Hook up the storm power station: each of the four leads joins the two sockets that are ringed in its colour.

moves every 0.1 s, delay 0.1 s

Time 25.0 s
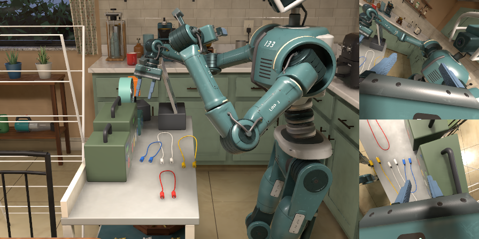C518 R465614654478593472403481512042e540584702 L523537570536513592588463471110e540592497

R517554473495500497500
R516555474494500496500
R515555474493499496500e511528489
R513554474493499495500e509527485
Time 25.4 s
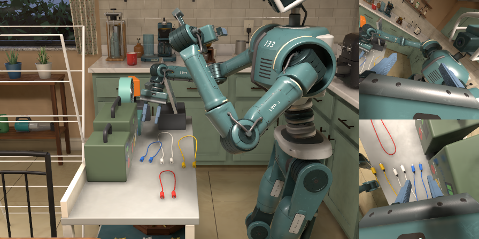C518 R471635644482592465402486514042e544593701 L523537570536514592588463471110e540592497

R510551476493499494500
R506542481494499494500
R502532486495500495500
R498521490497500496500
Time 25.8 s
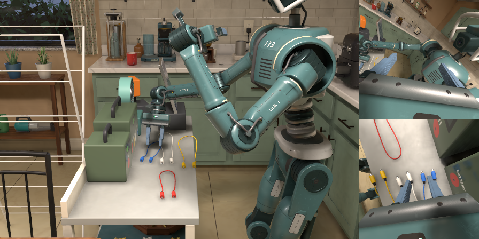C518 R474655634490589456401496513042e546602693 L523537570536514592588463471110e540592497

R498514493498499497500
R498508497
R499505499499500499500
hold
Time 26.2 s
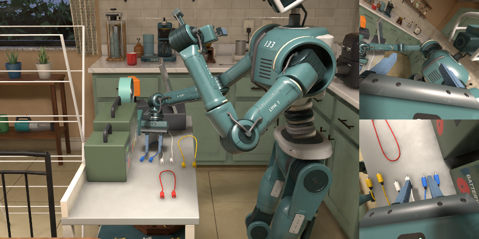C518 R473661632494588453401500513042e544605688 L523537570536513592588463471110e540592497

hold
hold
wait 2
R496504502500501501491
R493507504500501501488
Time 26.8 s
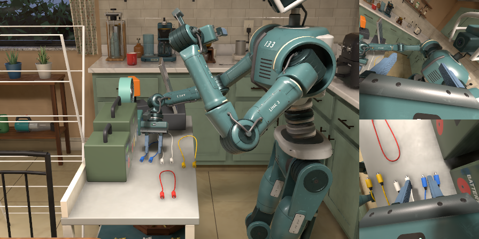C518 R473661632494588453401500513041e544605688 L523537570536513592588463471110e540592497

R494507504
R496504503500501500500
hold
R499500501
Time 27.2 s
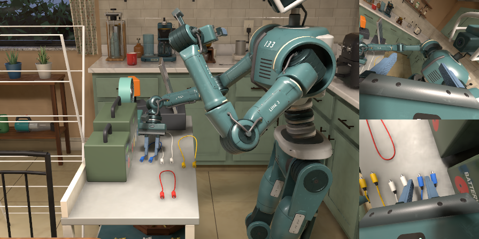C518 R471664633493588453401500514030e543605687 L523537570536513592588463471110e540592497

hold
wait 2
R500502500
R500505499
R500506499501499500500
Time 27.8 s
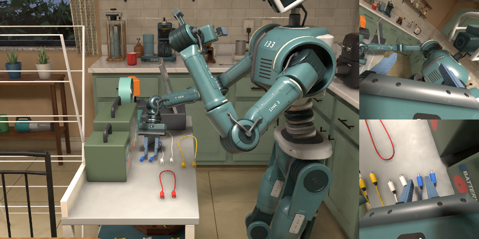C518 R471664633493588453401500515030e543605686 L523537570536513592588463471110e540592497

R501506500
R500505500500500500500
R500506500
R500505500
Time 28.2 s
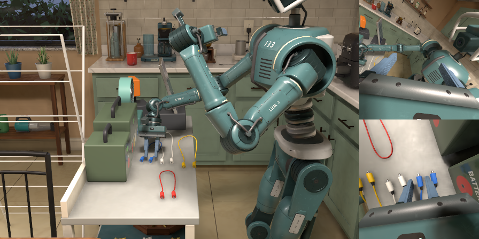C518 R471666633493589454401500514030e543605686 L523537570536513592588463471110e540592497

R500505500
R500505500
R500506500
R500506500
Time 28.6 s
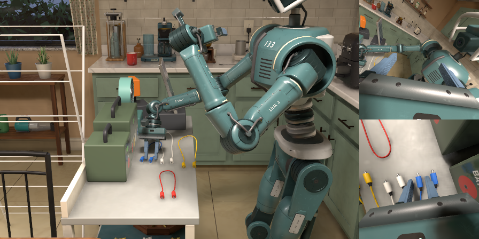C518 R471669633493588454401500514030e543606685 L523537570536513592588463471110e540592497

R500505500
R500500500500500500470
hold
hold
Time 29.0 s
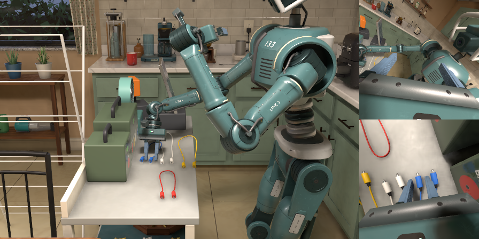C518 R471669633493588454401500514030e543606684 L524537570536513592588463471110e540592497

hold
hold
hold
R500490501500501500500
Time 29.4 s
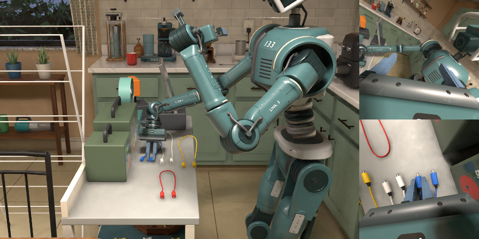C518 R471669633493588454401500514013e543606685 L523537570536513592588463471110e540592497

R501479504501504500500
R504472515504513500500
R507470527506523500500
R503469537507530500500
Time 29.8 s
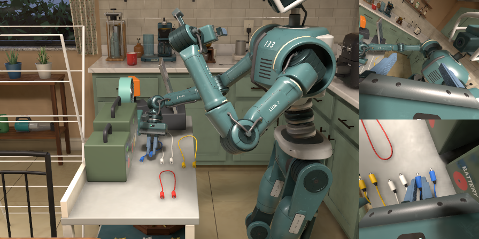C518 R471662636489590457403499523013e545604690 L523537570536513592588463471110e540592497

R497469542506533499500
R492473545504534499500
R489479547503534500500
R491492549501534501500
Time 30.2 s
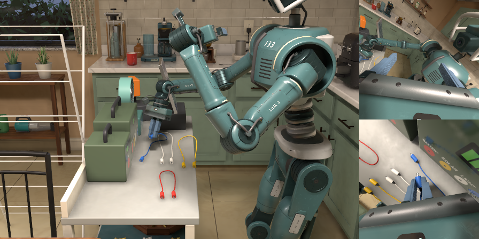C518 R471648656472593476428496569013e553598705 L523537570536513592588463471110e540592497

R493506549499534503500e518503511
R494518548497533504500
R494524545496531504500
R494523538497526504500
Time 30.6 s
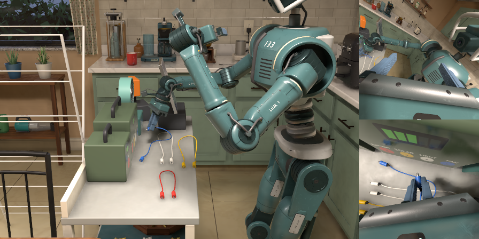C518 R468650675461591489465496593013e559599708 L523537570536513592588463471110e540592497

R495518528497519504500
R497512518498513503500
R498508511499508502500
R499505506499505501500
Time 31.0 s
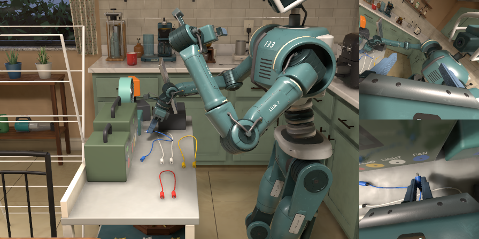C518 R466658688454589499496500600013e563602708 L523537570536513592588463471110e540592497

R499503504
R500501502500501500500
hold
hold
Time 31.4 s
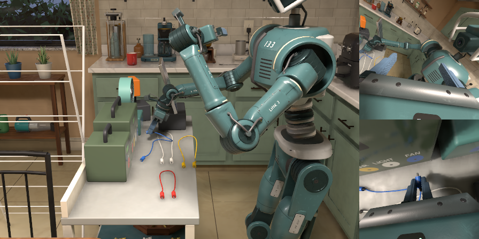C518 R465659690453588500500500600013e563603708 L523537570536513592588463471110e540592497

hold
hold
R492500501500501500500
R485499501
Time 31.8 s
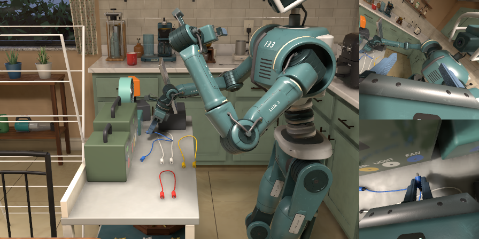C518 R465659690453588500500500600013e563603708 L523537570536513592588463471110e540592497

R482499500500501500500
R484499500
R488499500
R491500501
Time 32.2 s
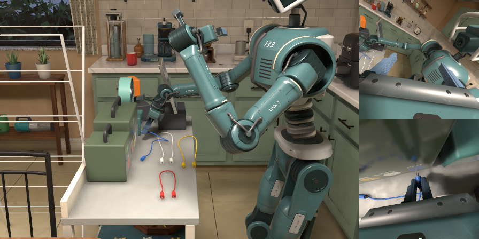C518 R458659690453589501502500600013e556603703 L523537570536513592588463471110e540592497

R491500500
R491500500
R490500500
R488500500
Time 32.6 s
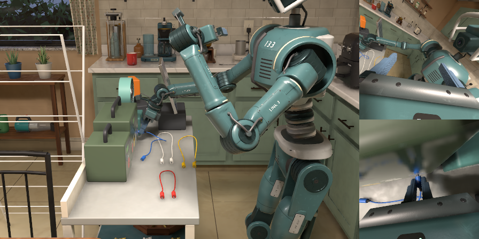C518 R455659690454589501501500600013e553602701 L524537570536514592588463471110e540592497

hold
hold
hold
R497500500
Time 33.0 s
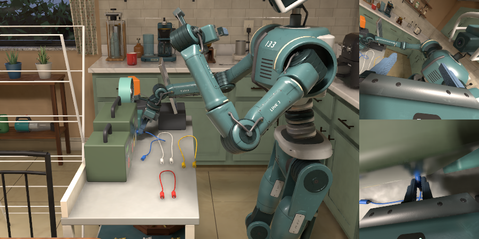C518 R455659690455589501501500600013e553602701 L524537570536514592588463471110e540592497

R501500500
R502500500
R502499500500500501500
hold
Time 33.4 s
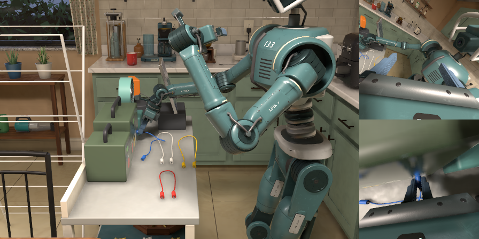C518 R454659690453588501501500600013e554602702 L523537570536513592588463471110e540592497

hold
R500500500
hold
hold
hold
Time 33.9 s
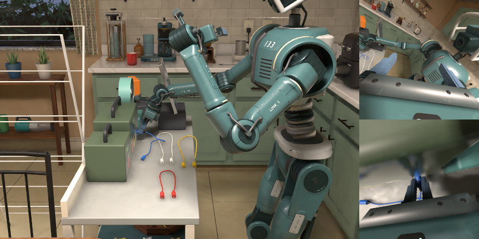C518 R454659690453588501501500600013e554602702 L523537570536513592588463471110e540592497

R501500500500500500517
hold
hold
hold
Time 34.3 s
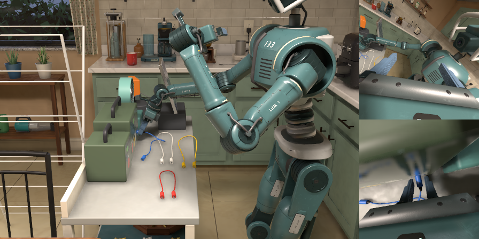C518 R455659690453588501501500600030e554602702 L523537570536513592588463471110e540592497

R500499500
R503492500
R508483499501498500500
R514478487503490499500
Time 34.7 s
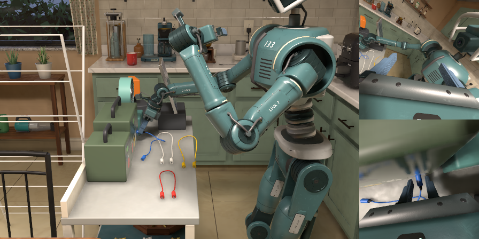C518 R456655690453588501500499600030e556601704 L523537570536513592588463471110e540592497

R518477471505480498506
R517482460506473497500
R513489455507469498508
R508497453506467499500
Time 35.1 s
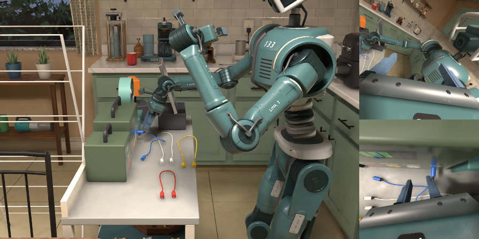C518 R463648674457590492464491593039e556599707 L523537570536513592588463471110e540592497

R506501454505467500500
R505507455504467501500
R505513456503467501500
R503518459502468502500
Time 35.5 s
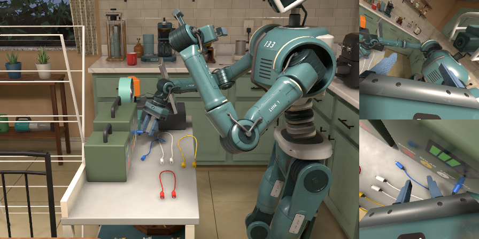C518 R466651655463590478424485563039e552600702 L523537570536513592588463471110e540592497

R500520462501469503500
R498518469500474503500
R495514477499480503500
R495510486499486502500
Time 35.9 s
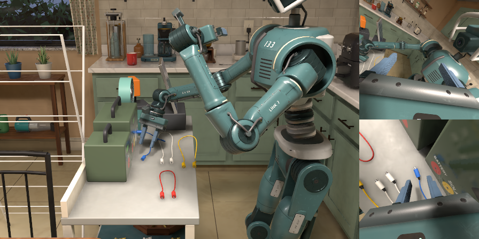C518 R465658641470589466407481530039e547602695 L523537570536513592588463471110e540592497

R496506491500491501500
R497503494500495501500
R499502496500497500500
R500502498500498500500
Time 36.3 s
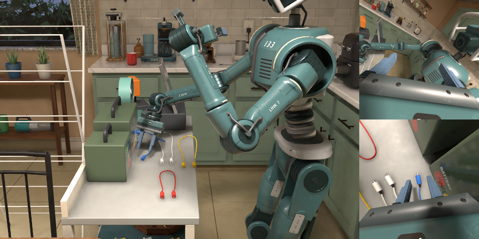C518 R463660638473589463404480521039e544602692 L523537570536513592588463471110e540592497

hold
hold
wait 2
R499506500500502500490
R498512500
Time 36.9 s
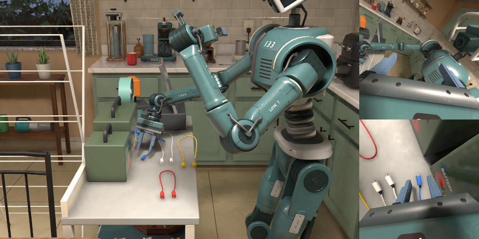C518 R463661638473589463404479520039e544602691 L523537570536513592588463471110e540592497

R498514500500502500500
R499513500
R500511499
R500509500
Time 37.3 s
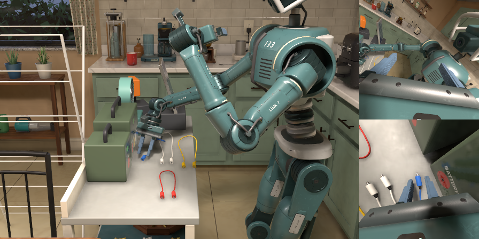C518 R463666638472589463405480523029e544604690 L523537570536513592588463471110e540592497

R500507500
R500506500
R500505500
R500505500500500500470
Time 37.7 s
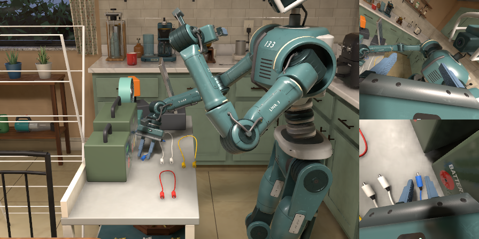C518 R463668638472589463405479523029e544604689 L524537570536514592588463471110e540592497

hold
hold
hold
hold
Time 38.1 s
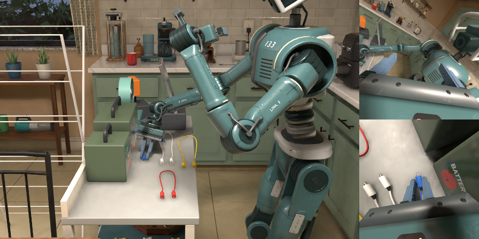C518 R463669638473589463405480523014e545605689 L524537570536514592588463471110e540592497

hold
hold
hold
R499494501
R501484503501503500500
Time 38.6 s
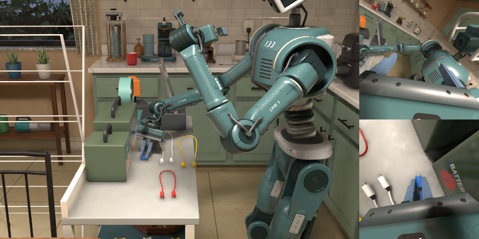C518 R463669638472589463405480523013e545605689 L524537570536513592588463471110e540592497

R506472514504510500500
R512466527506517500500e514492527
R512465539507522500500e517490529
R509468546508525500500e514487526
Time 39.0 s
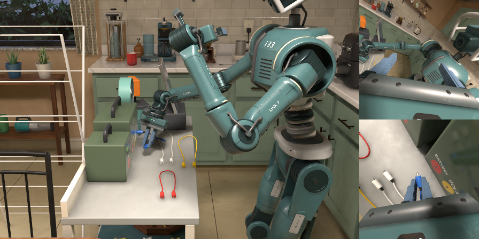C518 R466656646466591474410477538013e548602696 L523537570536513592588463471110e540592497

R504469550508525499500e509486521
R499471552507525500500
R495477554507525501500
R494485556508526502500
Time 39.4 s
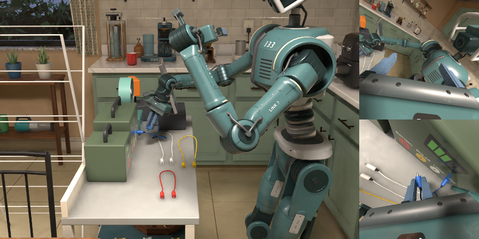C518 R467643668461592498430472566013e553596706 L523537570536513592588463471110e540592497

R496497558508526504500
R498508558507525506500
R501518556506524508500
R503523554506522509500
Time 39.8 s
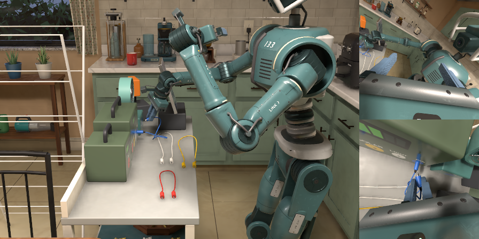C518 R466645696459587526466459585013e557594711 L523537570536513592588463471110e540592497

R503526550506520509500
R502525545505518509500
R500521536503513507500
R499516526502508505500
